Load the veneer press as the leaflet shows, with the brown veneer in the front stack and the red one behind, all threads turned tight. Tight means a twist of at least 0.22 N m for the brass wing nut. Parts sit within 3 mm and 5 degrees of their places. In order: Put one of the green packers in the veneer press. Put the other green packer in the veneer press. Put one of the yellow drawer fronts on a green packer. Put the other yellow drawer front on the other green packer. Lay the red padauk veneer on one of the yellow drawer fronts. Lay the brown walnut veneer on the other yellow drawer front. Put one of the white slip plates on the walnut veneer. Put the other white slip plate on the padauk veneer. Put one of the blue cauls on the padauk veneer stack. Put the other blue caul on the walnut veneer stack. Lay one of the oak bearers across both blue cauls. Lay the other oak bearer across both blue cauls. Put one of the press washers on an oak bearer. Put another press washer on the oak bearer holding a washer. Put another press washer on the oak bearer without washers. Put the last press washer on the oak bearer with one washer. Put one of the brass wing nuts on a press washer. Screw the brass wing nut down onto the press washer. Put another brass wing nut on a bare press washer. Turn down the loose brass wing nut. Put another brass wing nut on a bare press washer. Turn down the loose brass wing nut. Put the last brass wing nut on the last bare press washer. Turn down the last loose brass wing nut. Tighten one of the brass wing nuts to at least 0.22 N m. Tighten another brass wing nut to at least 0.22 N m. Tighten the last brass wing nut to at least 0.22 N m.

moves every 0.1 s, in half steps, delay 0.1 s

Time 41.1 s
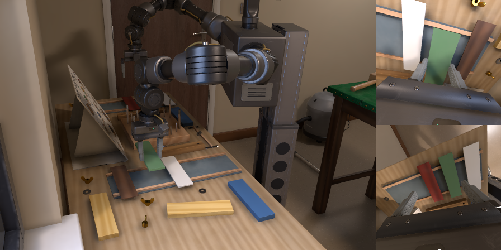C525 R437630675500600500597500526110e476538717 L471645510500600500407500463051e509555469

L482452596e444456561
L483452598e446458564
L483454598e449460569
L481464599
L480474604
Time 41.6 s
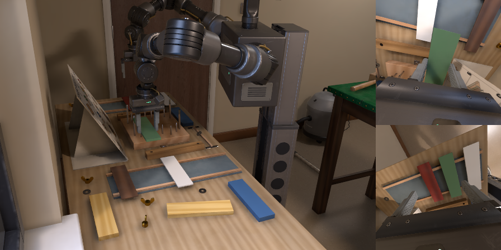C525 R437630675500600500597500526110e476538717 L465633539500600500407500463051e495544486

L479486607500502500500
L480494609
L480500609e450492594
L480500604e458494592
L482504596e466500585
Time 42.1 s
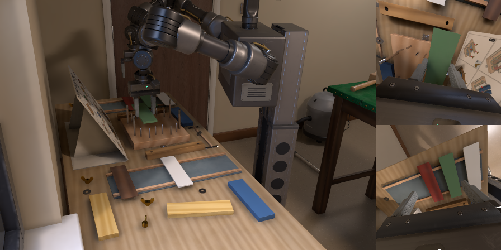C525 R437630675500600500597500526110e476538717 L460632564500600499407500464051e481541511

L486514584e469510576
L489534561e472524557
L492550540e476534541
L495550519
L499534506
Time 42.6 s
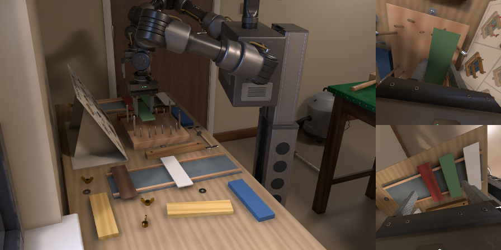C525 R437631675500600500597500526110e476538717 L458642579500600499407500464051e474547525

L501516502
hold
L500500500
hold
L499502498
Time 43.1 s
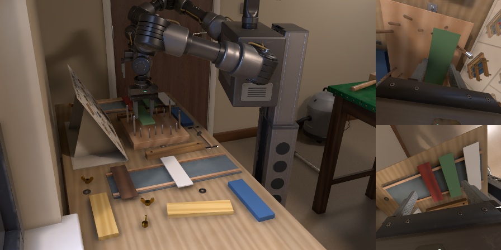C525 R437630675500600500597500526110e476538717 L458643579500600500407500464051e474549526

L502510496
L503520493501498502500
L501528494
L499532498
L500540500
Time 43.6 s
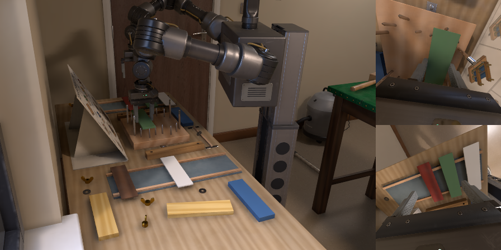C525 R437630675500600500597500526110e476538717 L458649578500600500407500463051e472553525

L501542502
L501536502
L500522500500500500500
L502510499
L500502500
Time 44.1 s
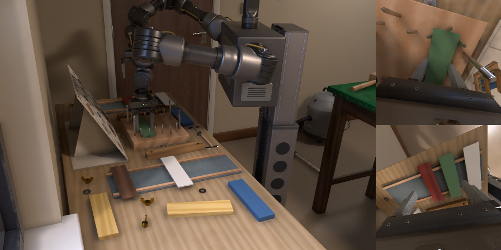C525 R437630675500600500597500526110e476538717 L458656578500600500407500463051e471559525

hold
hold
L500500500500500500523
hold
hold
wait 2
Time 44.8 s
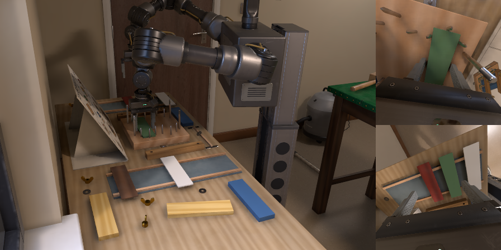C525 R437630675500600500597500526110e476538717 L458656579500600500407500463074e471559526

hold
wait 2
R500500500500500500464 L500486500
L502466499
L501438494500506500500e514452489
L503418489500514500500e523434484
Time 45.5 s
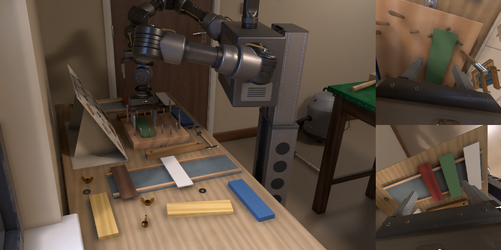C525 R437631675500600500597500526110e476538717 L458650578500600500407500464074e472554524

L509408473500532500500e531426471
R502500499 L515416456500550500500e538432455
R506506499500498500500 L515440441500568500500
R512514500 L518468435499576498500
R514524500500496500500 L519488432499578498500
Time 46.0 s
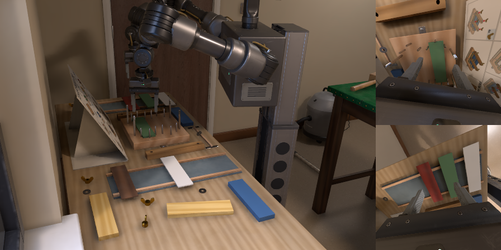C525 R438632675500600500596500527074e476539718 L461632566500600500401500512074e481540513

R518532503500494500500e496526517 L517494433500580500500
R525540503500492500500e495540522 L518498435500580500500
R531546504500492500500 L520496434498582501500
R530544503500492500500 L520496434498580501500e538490448
R525538503500492500500 L518496435499578498500
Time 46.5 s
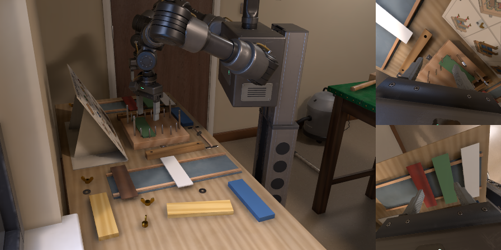C525 R445642676500600500594500533074e475547722 L466630549499600500434499575074e491537497

R523534502500494500500 L517496440499572498500
R517530501500496500500 L513498449500562500500
R514522500500496500500 L510498463500544500500
R511516503 L507500477500528500500
R506508501 L504498491500514500500
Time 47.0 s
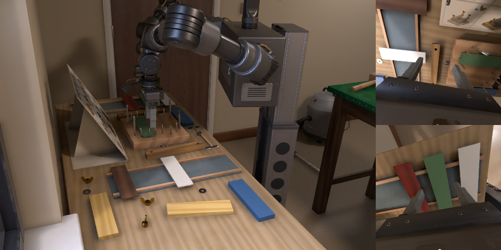C525 R449649676500600500593500537074e475552724 L470630537500600500478500597074e498538487

L501498497
R500500500
hold
R500502500
R500514500
R501528502
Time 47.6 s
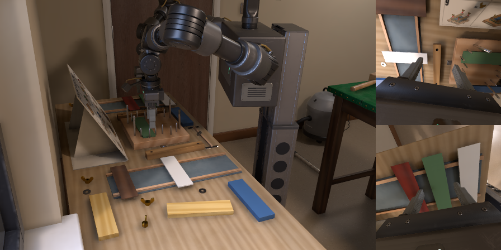C525 R449651676500600500593500537074e474553724 L470630536500600500480500598074e498538486

R501538502
R498540501498498501500e493544507
R500536500e495544510
R501526502500500500500e496528505
R500512500e496508498
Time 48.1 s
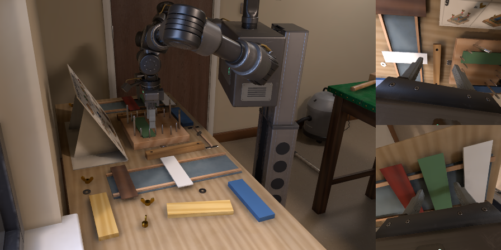C525 R449661676500600500593500537074e472561725 L470630537500600500480500598074e498538486

hold
hold
hold
R500500500500500500460
R500500500500500500460
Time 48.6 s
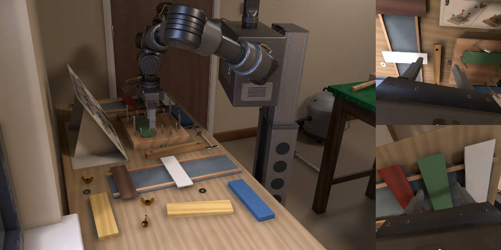C525 R449661676500600500593500537074e472561724 L470630536500600500480500598074e498538486

R502500499500500500460
R502500499500500500460
R500500500500500500460
R500500500500500500490
R500498500500500500490
R502484499500500500490
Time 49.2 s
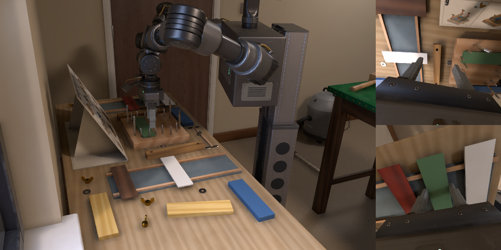C525 R449661676500600500593500537051e472561724 L470630536500600500480500598074e498538486

R503468493
R509450473
R516438450
R521438428
R527444415e480454437
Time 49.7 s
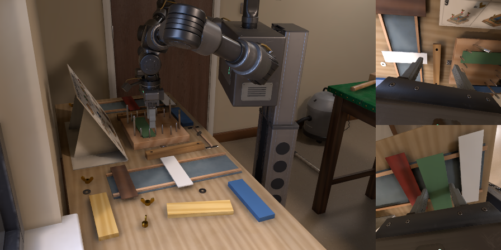C525 R452648667500600500593501537051e471553719 L470630537500600500480500598074e498538487

R529450409e480454430
R530450408e483458426
R530452411e486462424
R529452409e489462425
R529462407e490468419
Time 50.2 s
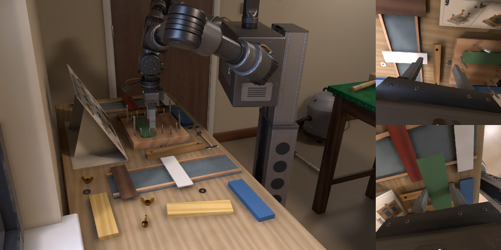C525 R461634640500600500593500537051e467542699 L470630536500600500480500598074e498538487

R532472403e490476412
R532484400e490486405
R532494400e491494402
R534500399e494500400
R532502400e500502401
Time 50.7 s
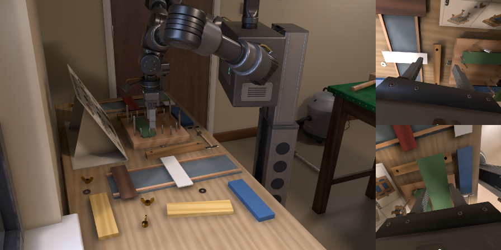C525 R468631617500600500593500537051e465539674 L470630536500600500480500598074e498538486

R531506406e505506405
R527512415e507510416
R521532435
R513548457
R506548480
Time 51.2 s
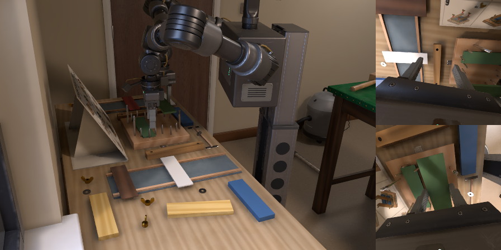C525 R475638597500600500593500537051e465544653 L470630536500600500480499598074e498538486

R501534494
R500516500 L501500502
R501506502
hold
hold
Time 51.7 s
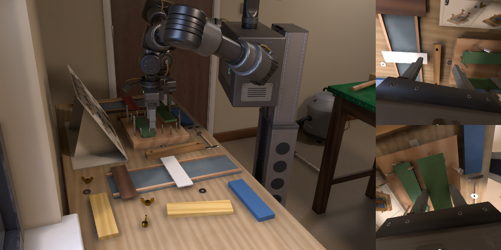C525 R475642596500600500593500537051e464547651 L470630536500600500480500598074e498538486

hold
hold
hold
R499498503
hold
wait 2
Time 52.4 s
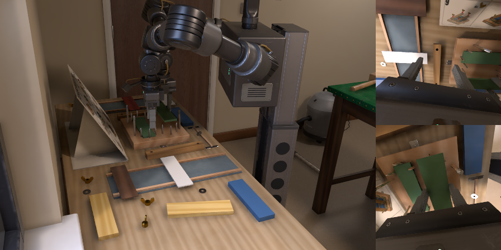C525 R475642597500600500593500537051e464547651 L470630536500600500480500598074e498538486

R499510498
R499524498
R499530498
R502532499
R502538499
R500544500
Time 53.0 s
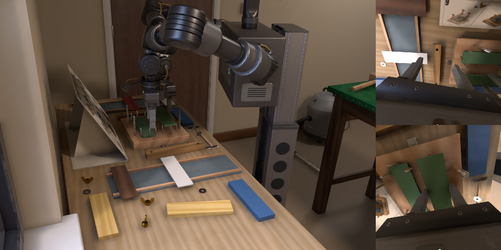C525 R474649596500600500593500537051e462553650 L470630536500600500480500598074e498538486

R500536500
R500524500
R500510500
hold
hold
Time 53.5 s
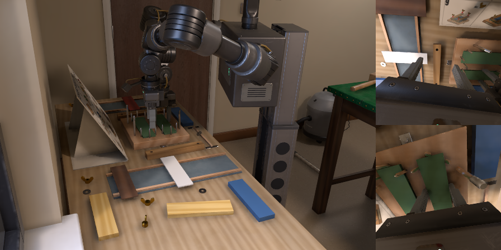C525 R474656596500600500593500537051e462558649 L470630536500600500480500598074e498538486

hold
R501500502500500500523
hold
hold
hold
hold
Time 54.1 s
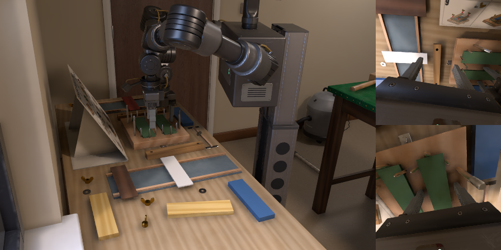C525 R475656596500600500593500537074e461558649 L470630536500600500480500598074e498538486

hold
R500486500e503484501 L495504484500490500500
R500468500e504472507 L488508465500478500500
R498442501e508454514 L480516437500462500500
R498422504e513440520 L475522414500448500500
R491412512e516432530 L471526400500440500500
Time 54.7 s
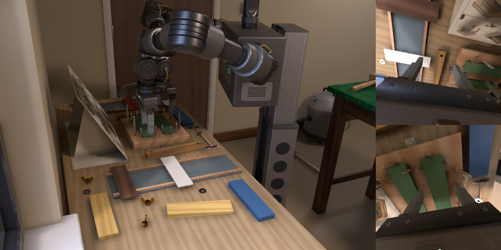C525 R474645597500600500593500537074e463549651 L466633524500600501455499589074e502542480

R485416526 L469528397498438501500
R471438548 L466526396498436501500e525528468
R460464569 L466526396498434501500e521526473
R451484584 L465526397500434500500e514528477
R448492586 L465526397500436500500e508528483
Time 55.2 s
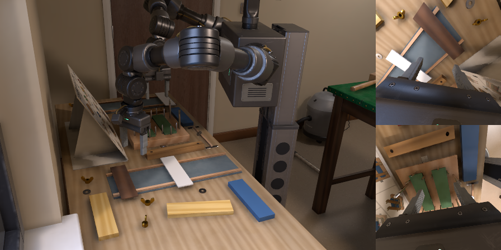C525 R466631610500600500593500537074e465539668 L457640497500600501413500550074e509550471

R446496588 L465526394498434501500
R450496587 L467528393497434499500
R455496580 L467526393498434501500
R461498566 L466526396498436501500
R473498547 L468524407498442501500
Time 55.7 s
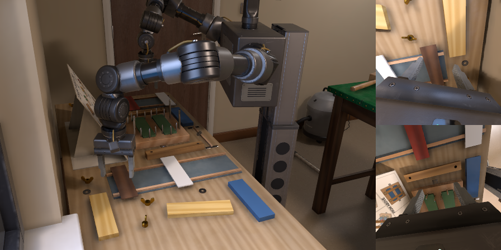C525 R454630631500600500593500537074e466539688 L449647469500600501400500493074e507558469

R483498529 L472522416498448501500
R492498514 L478516438498462501500
L486510462498476501500
R500500500 L492502484498488501500
hold
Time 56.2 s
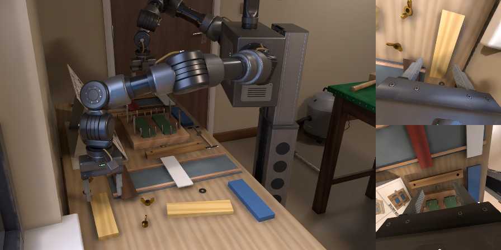C525 R451630635500600500593500537074e466540692 L444651455500600500407500463074e501564473

hold
hold
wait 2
L498500501
hold
hold
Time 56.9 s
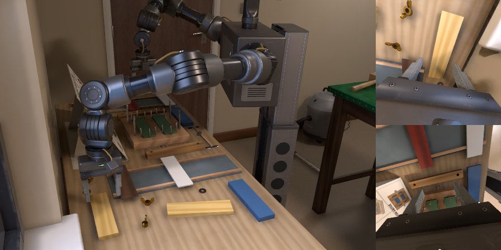C525 R451630635500600500593500537074e466540691 L444651455500600500407500462074e501564473

hold
L496508505
L490518511
L484530517
L481538519500502500500
L487540513
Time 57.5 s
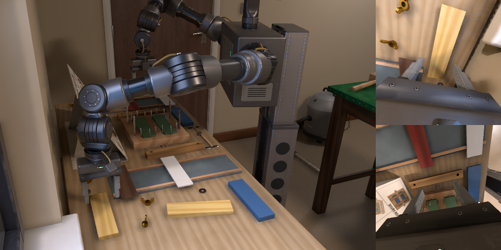C525 R451630635500600500593500537074e466540691 L441656458500600500407500463074e497568475

L494534506
L500526500
L502520499
L500510500
hold
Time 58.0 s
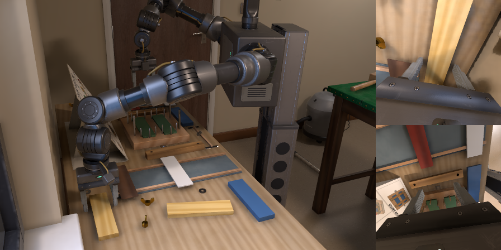C525 R451630635500600500593500537074e466540691 L440663459500600500407500463074e496572476

hold
hold
L502500499500500500460
L502500499500500500460
L500500500500500500460
L500500500500500500460
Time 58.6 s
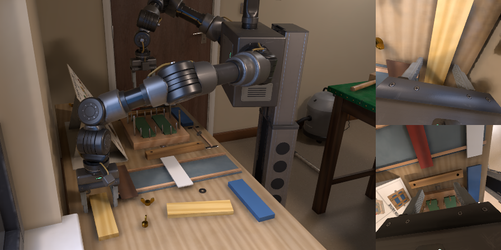C525 R451630635500600500593500537074e466540691 L440663459500600500407500463063e496572476

L501500502500500500460
L501500502500500500490
R499500503 L500496500500500500490
R496496509 L503484501500500500490
R489492521e507490515 L508466505
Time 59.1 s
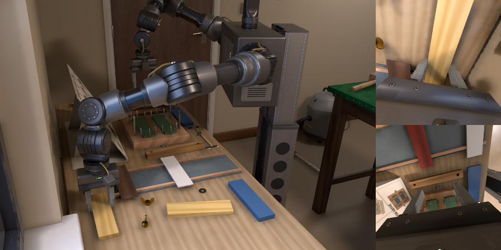C525 R451630636500600500593500537074e466540692 L440662459500600500407500463051e496571476

R476494541e509494530 L529450513
R464500560e511502545 L554440523
R460504569e511508548 L578454531
R461504566e510506543 L594472538
R469502549 L602484540
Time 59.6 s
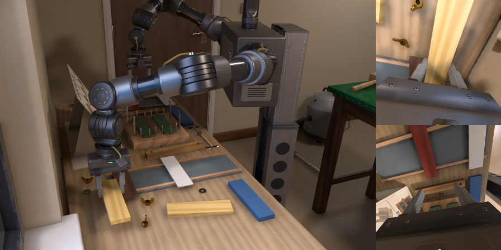C525 R443629649500600500593500537074e469540702 L453651464499600499407499463051e514563464

R481502530 L604486539
R492500514 L602486540
L603486542
L603484542
R500500500 L598484545e568506481
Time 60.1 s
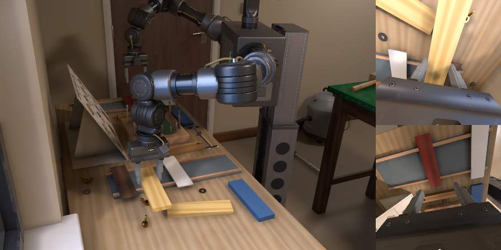C525 R440630655500600500593500537074e469540705 L480648475499600499407499463051e537566453

L577484563e537494491
L547482584e495482503
L508480596e449466517
L476482602e415454534
L461482604e399450546
